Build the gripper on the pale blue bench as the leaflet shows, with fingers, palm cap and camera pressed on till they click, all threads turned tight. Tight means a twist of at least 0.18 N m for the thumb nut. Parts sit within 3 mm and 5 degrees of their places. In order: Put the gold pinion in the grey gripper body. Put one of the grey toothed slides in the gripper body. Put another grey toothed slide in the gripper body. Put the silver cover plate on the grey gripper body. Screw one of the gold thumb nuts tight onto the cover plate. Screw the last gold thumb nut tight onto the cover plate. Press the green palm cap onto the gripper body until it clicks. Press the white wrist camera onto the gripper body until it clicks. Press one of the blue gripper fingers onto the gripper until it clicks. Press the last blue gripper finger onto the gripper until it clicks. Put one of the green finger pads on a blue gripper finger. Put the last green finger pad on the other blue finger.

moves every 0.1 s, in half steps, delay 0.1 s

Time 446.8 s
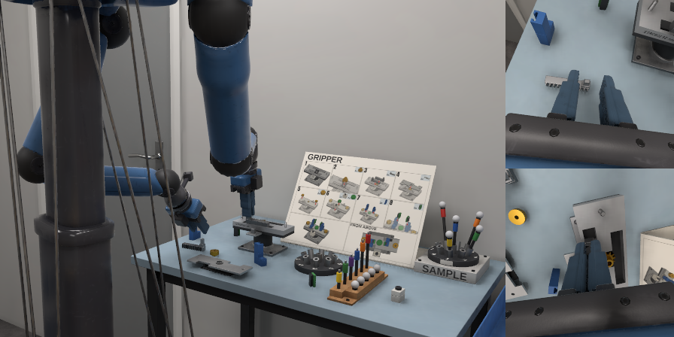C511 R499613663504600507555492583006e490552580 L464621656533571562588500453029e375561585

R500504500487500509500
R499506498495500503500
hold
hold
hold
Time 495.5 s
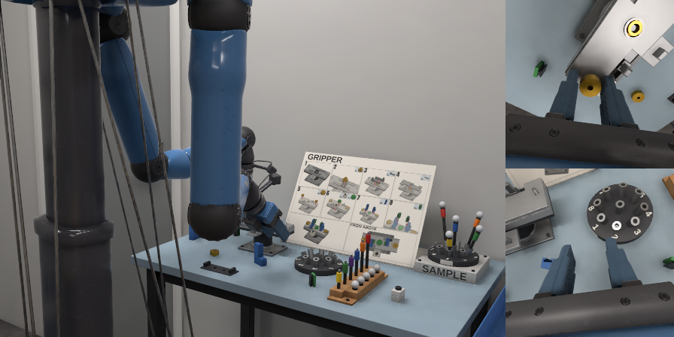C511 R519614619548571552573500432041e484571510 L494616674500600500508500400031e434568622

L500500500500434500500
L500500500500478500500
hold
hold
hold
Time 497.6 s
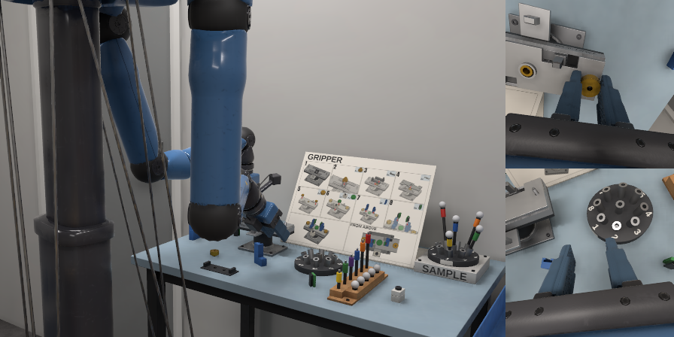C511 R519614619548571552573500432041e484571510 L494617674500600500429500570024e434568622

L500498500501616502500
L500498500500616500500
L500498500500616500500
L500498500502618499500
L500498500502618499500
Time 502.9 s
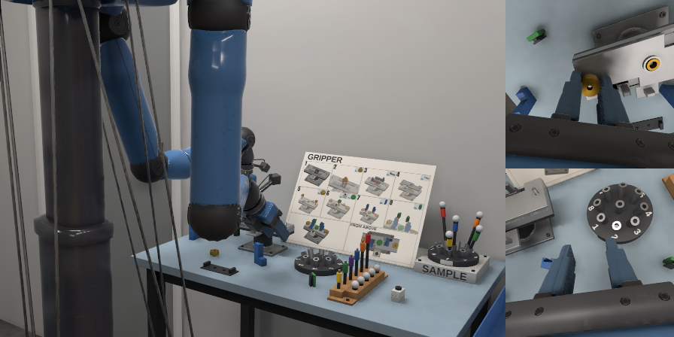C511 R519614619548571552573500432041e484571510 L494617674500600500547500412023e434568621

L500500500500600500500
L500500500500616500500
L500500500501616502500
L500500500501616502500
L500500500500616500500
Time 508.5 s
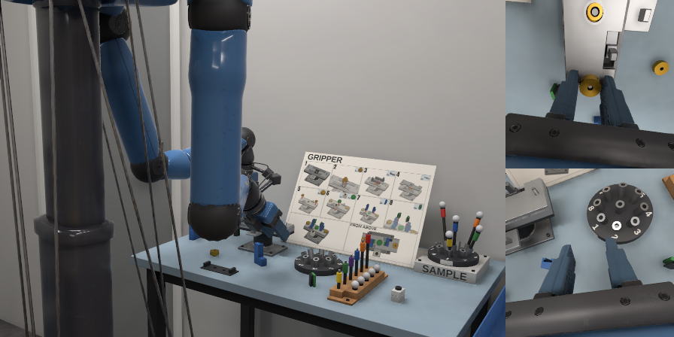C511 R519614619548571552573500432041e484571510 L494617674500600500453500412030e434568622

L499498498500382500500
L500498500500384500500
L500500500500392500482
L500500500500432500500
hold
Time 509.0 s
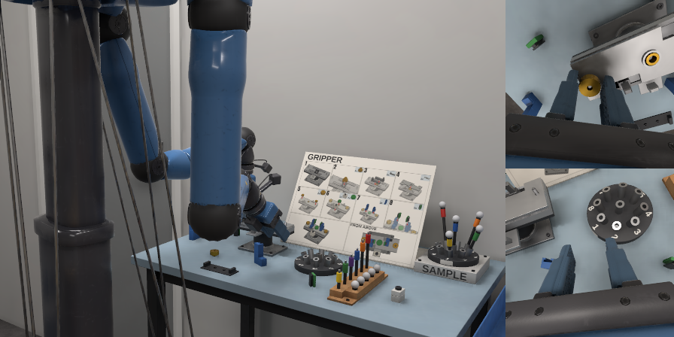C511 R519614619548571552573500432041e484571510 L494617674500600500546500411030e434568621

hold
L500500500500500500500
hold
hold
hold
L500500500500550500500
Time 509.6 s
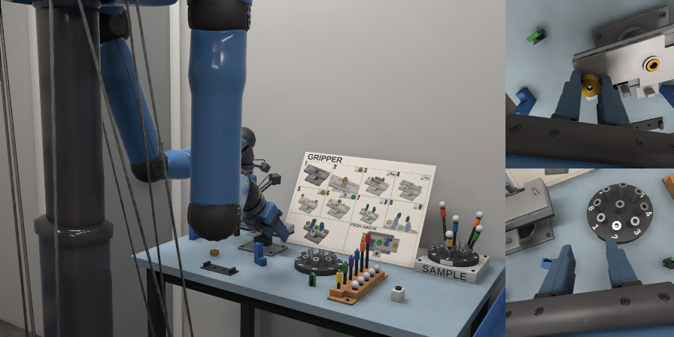C511 R519614619548571552573500432041e484571510 L494617674500600500547500412024e434568622

L500500500500600500500
L500500500500614500500
L500500500500616500500
L500500500500618500500
L500500500500616500500
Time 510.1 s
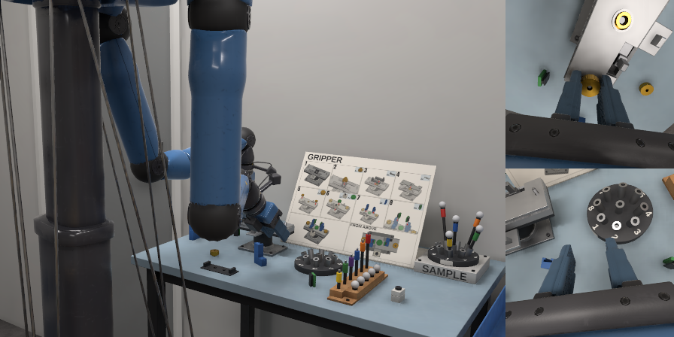C511 R519614619548571552573500432041e484571510 L494617674500600500447500415024e434568622

L500498500500616500500
L500498500500618500500
L500498500502618499500
L500498500502616499500
L500498500500616500500
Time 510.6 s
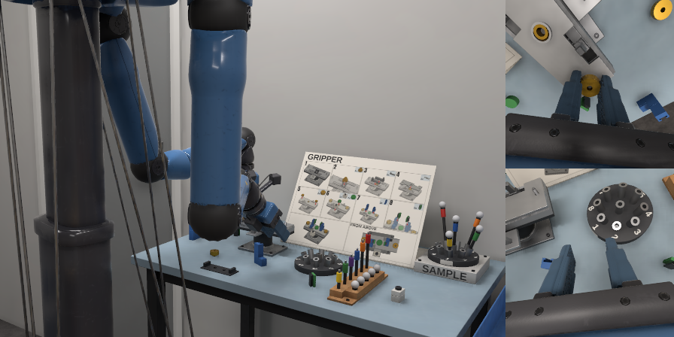C511 R519614619548571552573500432041e484571510 L494617674500600500401500510024e434568621

L500498500501618502500
L500498500501618502500
L500498500500620500500
L500500500500620500500
L500500500500618500500
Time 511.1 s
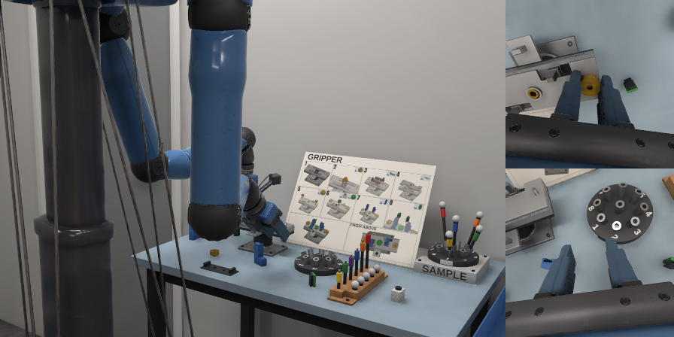C511 R520614619548571552573500432041e484571510 L494617674500600500466500594025e434568622

L497500500500618500500
L498500501501618502500
L500500500501620502500
L500500500500620500500
L500500500500618500500
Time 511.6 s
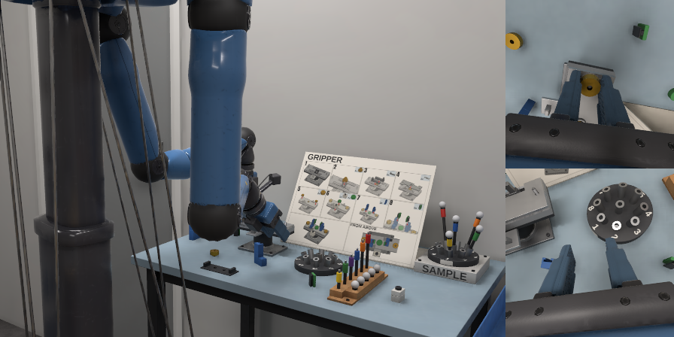C511 R519614619548571552573500432041e484571510 L494617674500600500569500572025e434568622

L500500500500618500500
L500498500502618499500
L500498500502620499500
L500500500500618500500
L500500500500610500510
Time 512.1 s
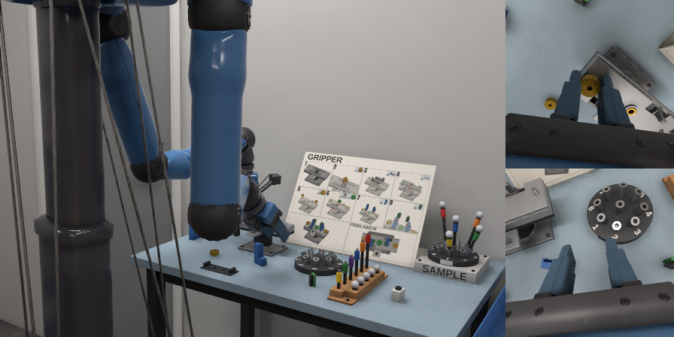C511 R519614619548571552573500432041e484571510 L494617674500600500595500469025e434568622

L500500500500570500506
L499500498500524500500
hold
L499500498500502500500
L500498500
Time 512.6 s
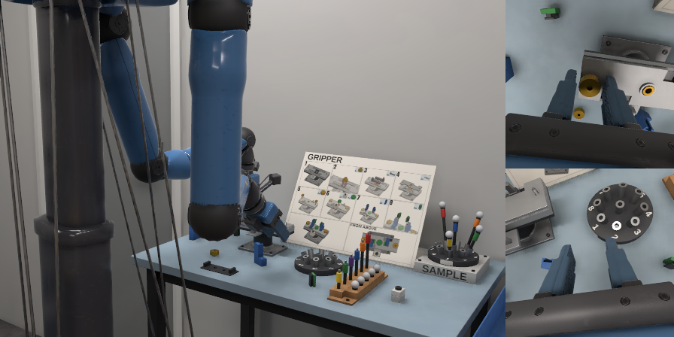C511 R519614619548571552573500432041e484571510 L494617674500600500581500442035e434568621

hold
hold
hold
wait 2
L500478500
R497498500 L497454500502498499508
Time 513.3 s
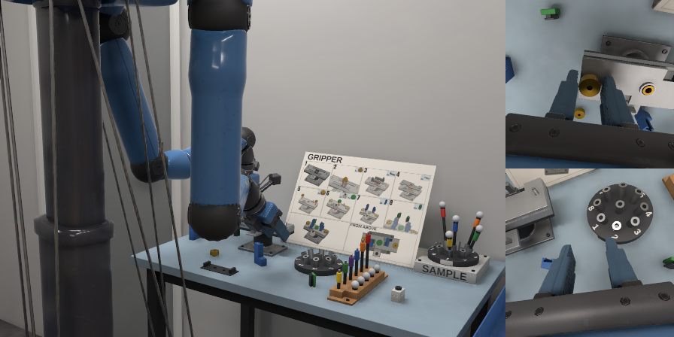C511 R519614619548571552573500432041e484571510 L494615674500600500581500442031e434568622

R487486499498502501500 L493432497507492495500
R472476503493502505500 L481418494511486492500
R452480519487502512500 L454420484519480489500
R435490537481504518500 L427432474525474487500
R420502553474506526500 L406454472529470486500
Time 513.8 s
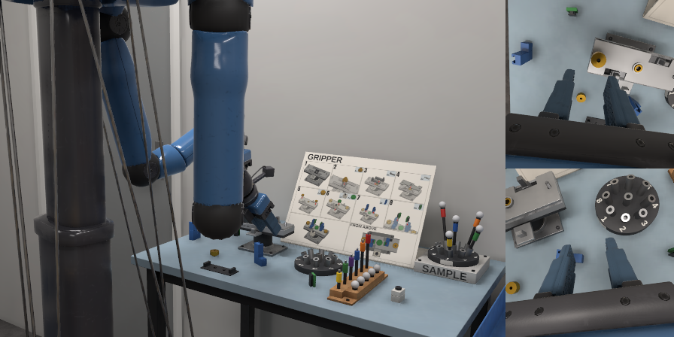C511 R510610623543579544571500430041e485572518 L484595670508598516589500455039e425571614

R411512564469506532500 L390472478531466488500
R409520568465506537500 L381478499533464488500
R410524567465508540500 L383478525535464490500
R416532565468508538500 L395476553537466493500
R426542558473506534500 L412474580536466496500
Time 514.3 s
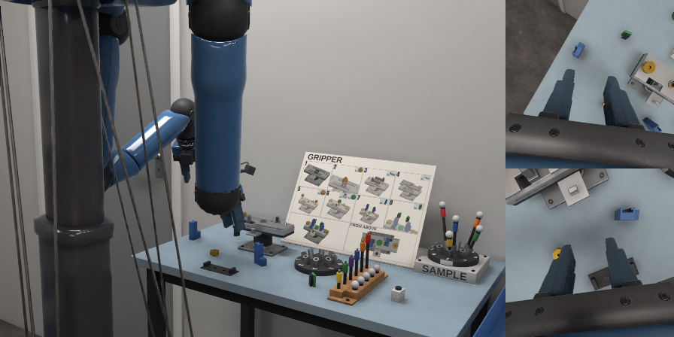C511 R485617641516598514566500425041e482567554 L454587673508587549599500486039e402570591

R445550540478504528500 L439476600533468498500
R464552526485504520500 L466482611530472501500
R483544514492504513500 L483498600526478501500
R493532505 L492514577520484503500
R497518500500500503500 L497524547511490502500
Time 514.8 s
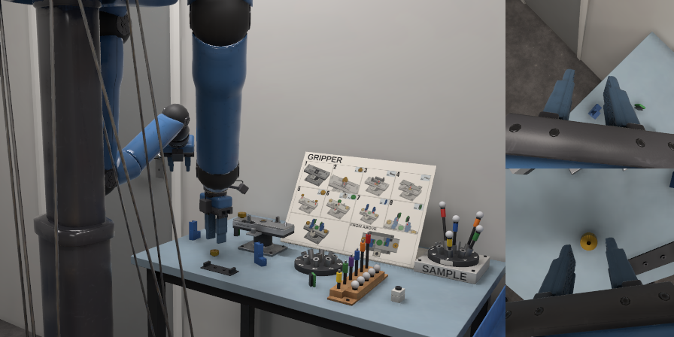C511 R476629648500600500564500423041e482560568 L444585699494572569600500509039e408571595

R499504498 L497526520506494501500
L499516506
hold
hold
L500500500
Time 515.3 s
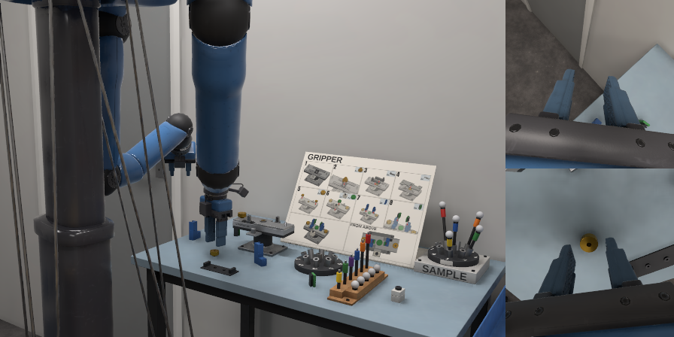C511 R475629647499600500564500423041e482560569 L444589701492571570599500512039e409571596

R500502500
R497518500500500497500
R494536499
R494538499
R499530498
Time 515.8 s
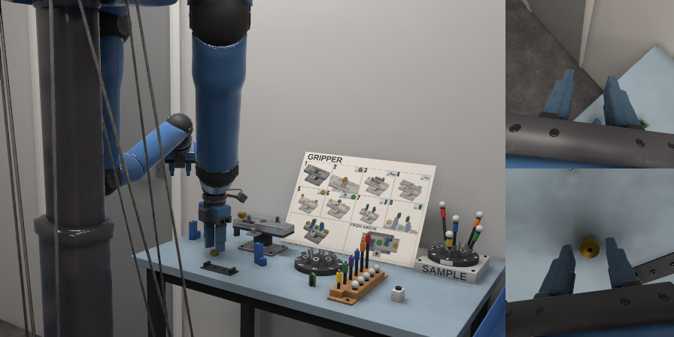C511 R475636647501600500564500423041e481559570 L444589701492571570599500512039e408571596

R500516500
R500504500
hold
R500500500500500500472
R500500500
hold
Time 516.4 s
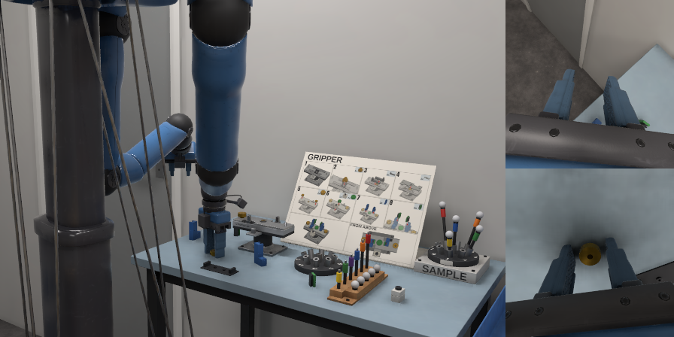C511 R475638647501600500564500423041e481558571 L444589701492571570599500512039e408571596

hold
hold
hold
hold
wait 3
R502480499
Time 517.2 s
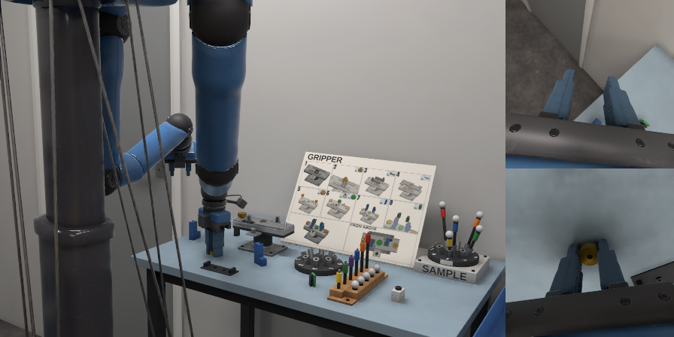C511 R475638647501600500564500423024e481558571 L444589701492571570599500512039e408571596

R503458500500498500500
R510438500500494500500
R526424501500490500500
R550420504500486500500
R571424506497484500500
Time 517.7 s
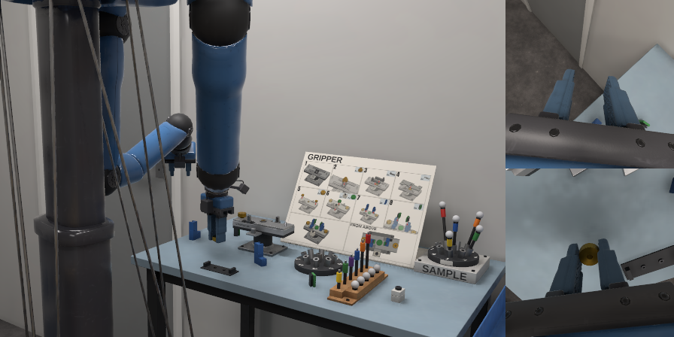C511 R479623648501600501568500427024e483560568 L444589701492571570599500512039e408571596

R590436509497482500500
R601450511499480498500
R607460512500480500500
R609468511500480500500
R606478510500482497500
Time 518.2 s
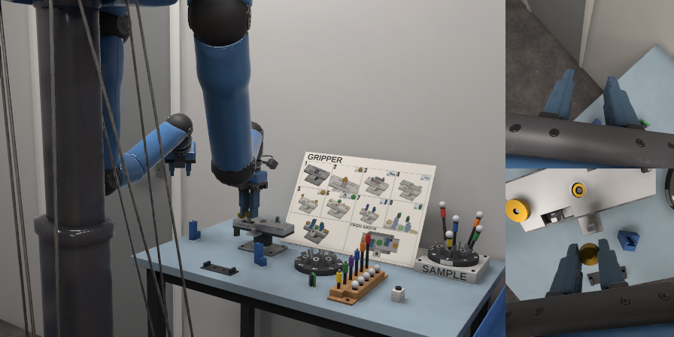C511 R505608651500600500580500441024e494557573 L444589702492571570599500512039e408571596

R593488510500486497500
R571506506500490500500
R547524503500494500500
R523528501
R506522501
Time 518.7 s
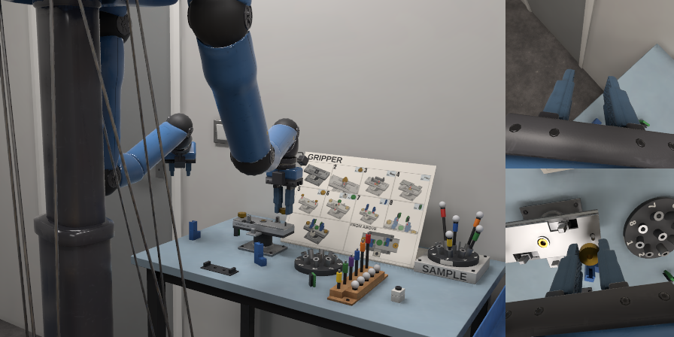C511 R525610653501600500586499449024e502553577 L444589701492571570599500512039e408571596

R500514500
hold
hold
hold
hold
R499502498
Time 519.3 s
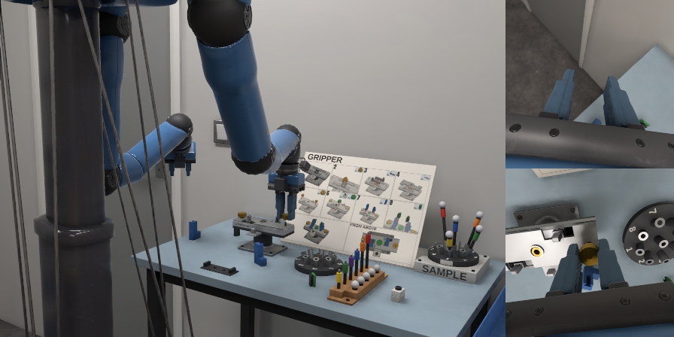C511 R526612653501600500586499449024e502553577 L444589701492571570599500512039e408571596

R499506498502500499500
R499508498
R500508500
R500508500
R500506500
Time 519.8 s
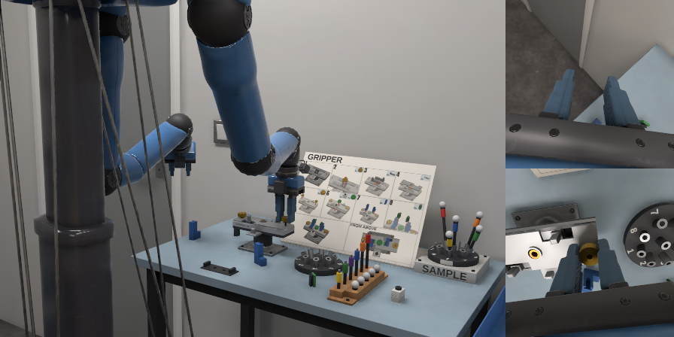C511 R525614653501600501586499449024e501553576 L444589701492571570599500512039e408571596

hold
R500500500
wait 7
R499502498
R499506498500506500500
R500506500501548502500
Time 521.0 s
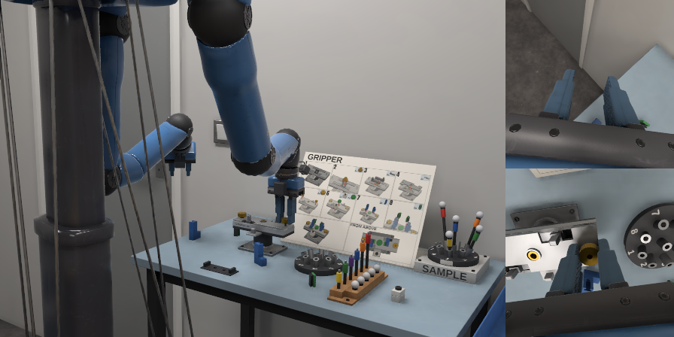C511 R525615653501600501586499449024e501553576 L444589701492571570599500512039e408571596

R498502501501594502500
R498500501501614502500
R498500501501616502500
R498500501503616500500
R498500501503616500500
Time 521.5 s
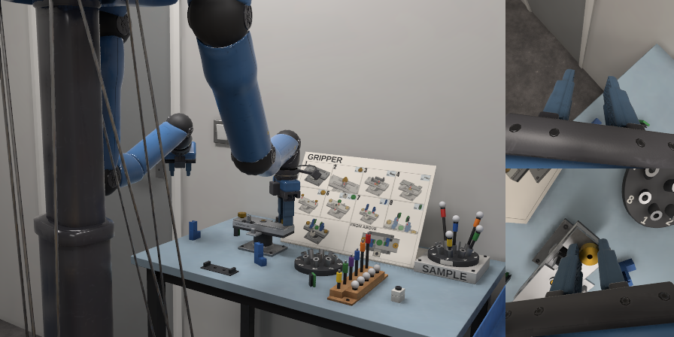C511 R525616653501600500511500401024e501553576 L444589701492571570599500512039e409571596

R498500501503616500500
R498500501503618500500
R498500501503618500500
R498500501503616500500
R498500501503616500500
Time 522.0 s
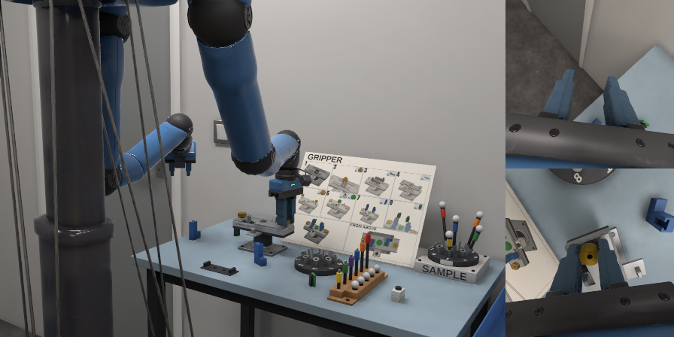C511 R525616653501600500415501447024e501553577 L444589701492571570599500512039e408571596

R498500501503616500500
R500500503503618500500
R500500503503618500500
R498500501503616500500
R498500501503616500500
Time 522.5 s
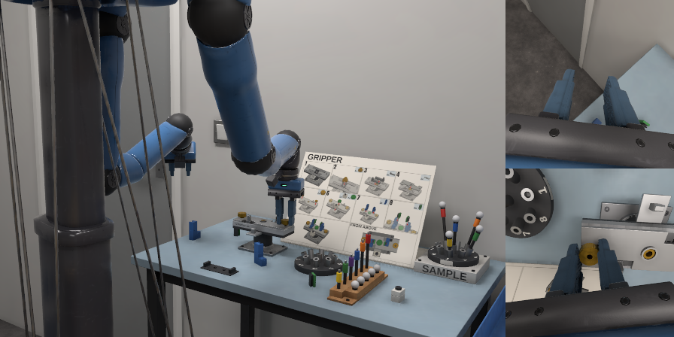C511 R525616653501600500415501553024e501553576 L444589701492571570599500512039e408571596

R498500501503616500500
R498500501503618500500
R498500501503618500500
R498500501503616500500
R498500501503616500500
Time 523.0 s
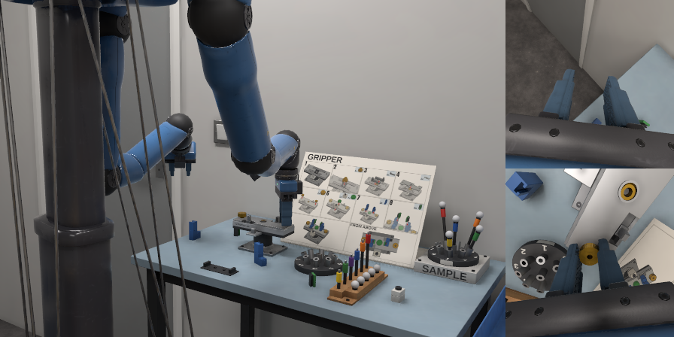C511 R525616653501600500511500599024e501553577 L444589701492571570599500512039e408571596

R498500501503616500500
R498500501504618499500
R498500501504618499500
R498500501503616500500
R500500500503608500510
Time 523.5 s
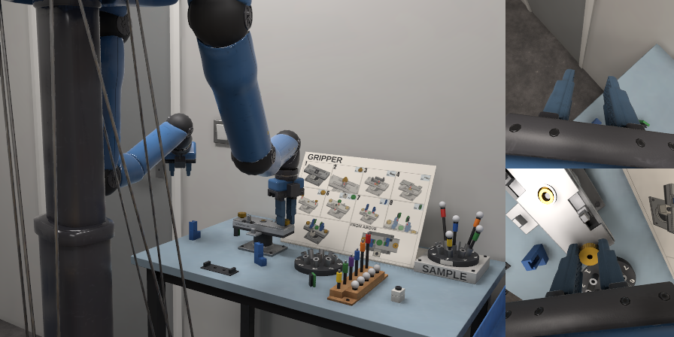C511 R525616653501600500594499533024e501553576 L444589701492571570599500512039e408571596

R498500501503568500507
hold
hold
R502500499500500500500
hold
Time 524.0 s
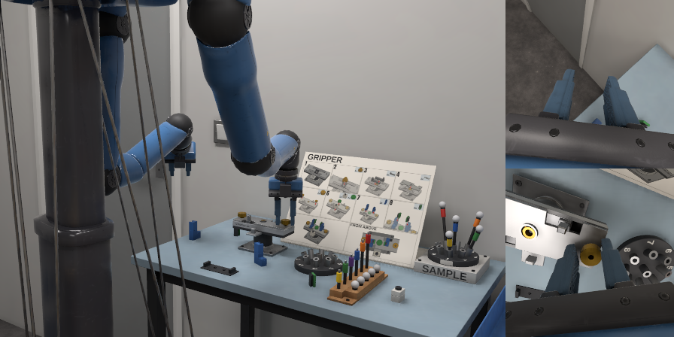C511 R525616653501600501600499493031e501553576 L444589701492571570599500512039e408571596

hold
hold
hold
hold
R500500500499450498500
R500500500499400498500
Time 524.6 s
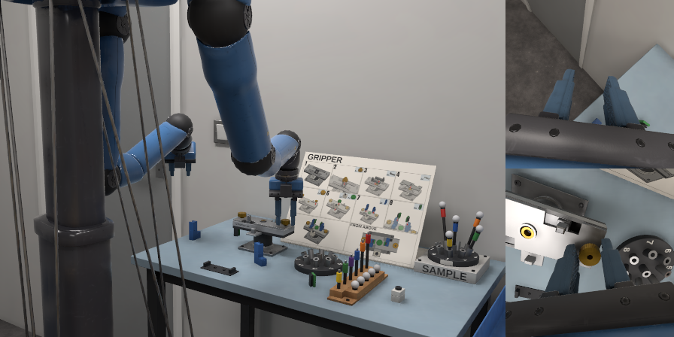C511 R525616653501600501600499508031e501553576 L444589701492571570599500512039e408571596

R498498501499384498500
R499498498499384498500
R499500498497384500500
R500500500497384500500
R500500500500384500500
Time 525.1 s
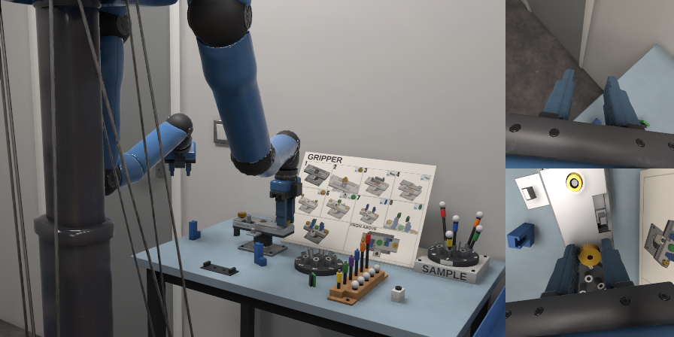C511 R525616653501600501537499593031e501553576 L444589701492571570599500512039e408571596

R500500500500382500500
R500500500499382498500
R500498500499384498500
R499498498497384500500
R500500500497384500500
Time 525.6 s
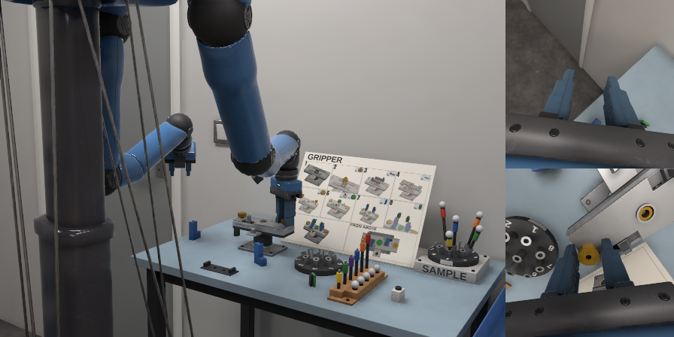C511 R525616653501600501432500573031e501553576 L444589701492571570599500512039e408571596

R500500500499384498500
R500500500499382498500
R500500500499382498500
R500498500499384498500
R499498498499384498500
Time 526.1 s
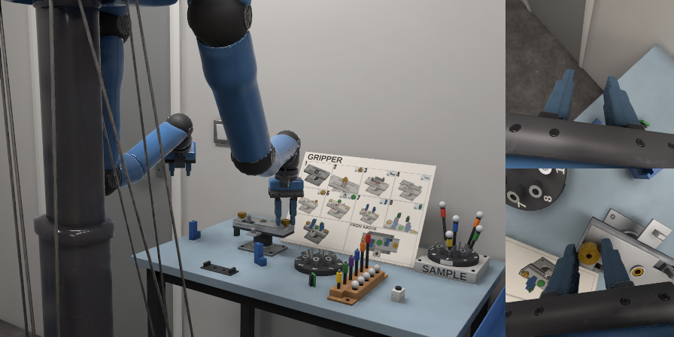C511 R525616653501600501404501471031e501553576 L444589701492571570599500512039e408571596

R499500498499384498500
R500500500497384500500
R500500500497384500500
R500498500499382498500
R502500499499382498500
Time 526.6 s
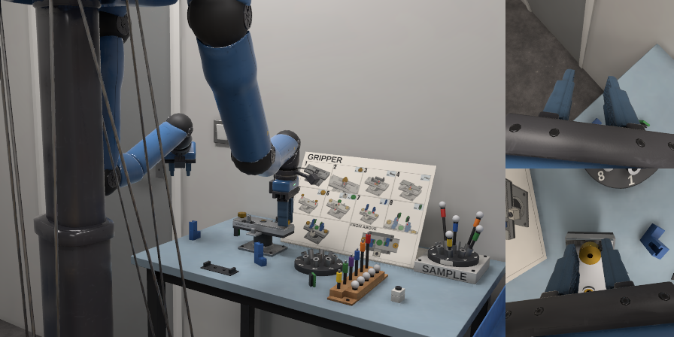C511 R525616653501600501485501401031e501553576 L444589701492571570599500512039e408571596

R500500500499384498500
R500498500500384500500
R500498500500384500500
R500500500499392498482
R500500500499432498500
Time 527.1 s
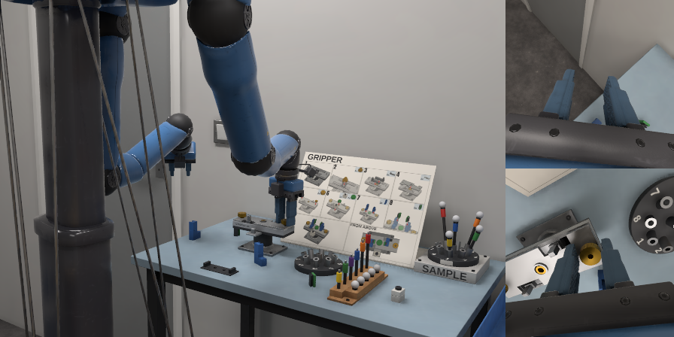C511 R525616653501600501581500441031e501553576 L444589701492571570599500512039e408571596

hold
hold
R498500501500500500500
hold
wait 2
R498500501501550502500
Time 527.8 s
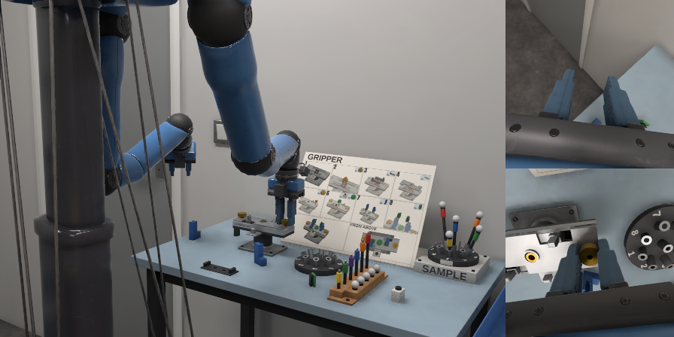C511 R525616653501600501587499450024e501553576 L444589701492571570599500512039e409571596

R498500501501600502500
R498500501501616502500
R498500501503618500500
R498500501503618500500
R498500501503618500500
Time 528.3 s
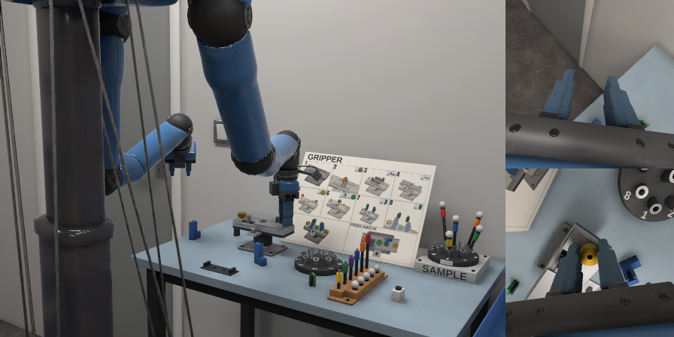C511 R526616653502600500501500400024e501553576 L444589701492571570599500512039e408571596

R498500501504618502500
R498500501504618502500
R498500501503618500500
R498500501503618500500
R498500501503616500500
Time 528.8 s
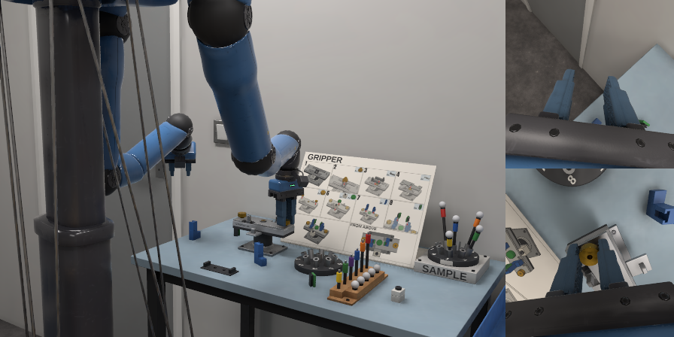C511 R525616653501600500410501457024e501553576 L444589701492571570599500512039e408571596

R500500503503616500500
R500500503503616500500
R500500503503616500500
R500500503503616500500
R500500503503618500500
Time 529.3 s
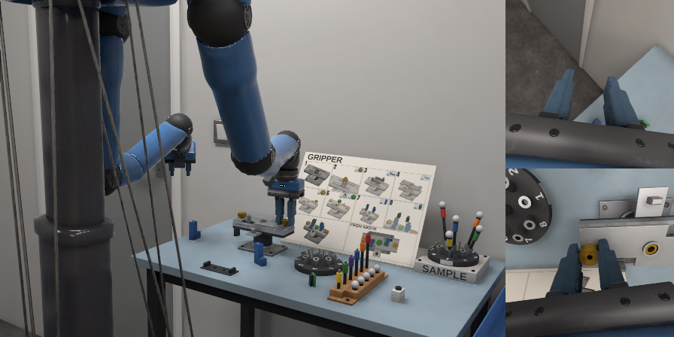C511 R525616653501600500421501562024e501553576 L444589701492571570599500512039e408571596

R500500503503618500500
R500500503503616500500
R500500503503616500500
R501500502503618500500
R501500502503618500500
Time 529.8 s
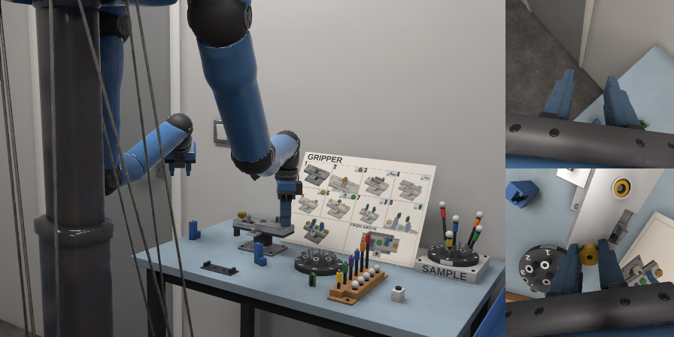C511 R525616653501600500522500598024e501553577 L444589701492571570599500512039e408571596

R500500500504616499500
R500500500504616499500
R500500500503616500500
R500500500503618500500
R500500500503610500510
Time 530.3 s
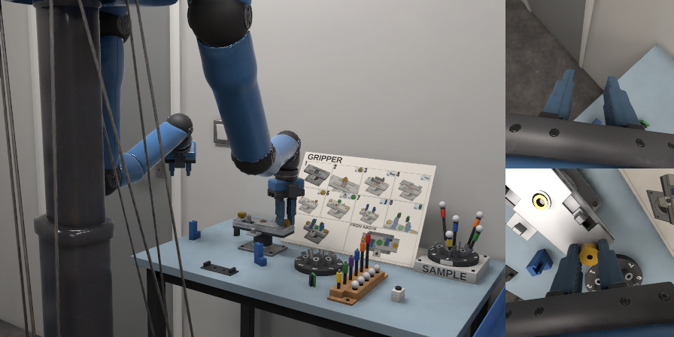C511 R525616653501600500597499523024e501553576 L444589701492571570599500512039e408571596

R500500500502568499507
hold
hold
hold
R500498500500500500500
hold
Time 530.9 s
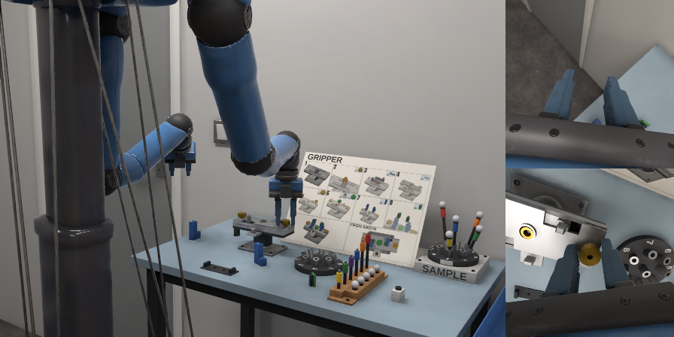C511 R525616653501600501600499493031e501553576 L444589701492571570599500512039e408571596

hold
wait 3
R500500500500450500500
R500500500500400500500
R499500498499386498500
R499500498499384498500
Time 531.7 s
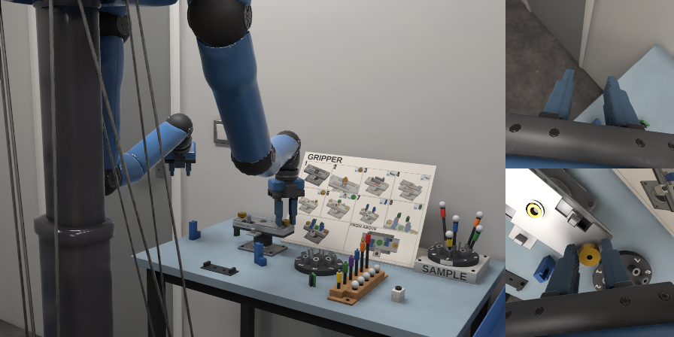C511 R525616653501600501587498550031e501553576 L444589701492571570599500512039e408571596

R500500500497382500500
R500498500497382500500
R500498500499384498500
R500500500500384500500
R500500500497384500500
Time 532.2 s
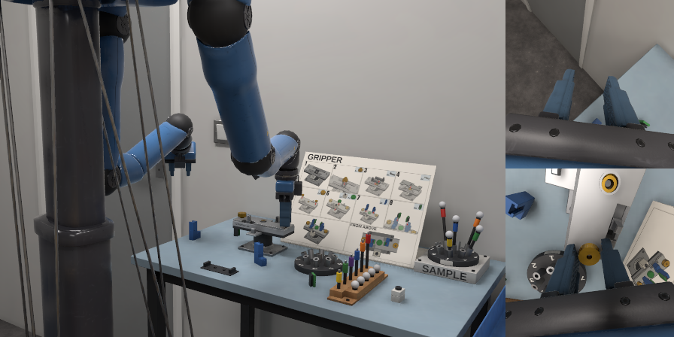C511 R525616653501600501492499600031e501553576 L444589701492571570599500512039e408571596

R500498500499384498500
R500498500499384498500
R499500498497382500500
R500500500497382500500
R500500500499384498500
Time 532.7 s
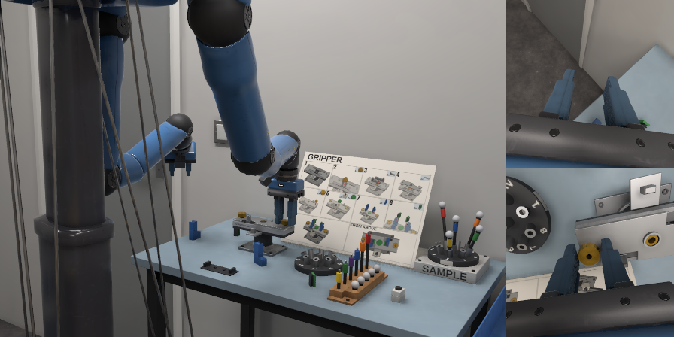C511 R525616653501600501407501536031e501553576 L444589701492571570599500512039e408571596

R500500500499384498500
R499500498499384498500
R500498500497384500500
R500500500497382500500
R500500500500382500500
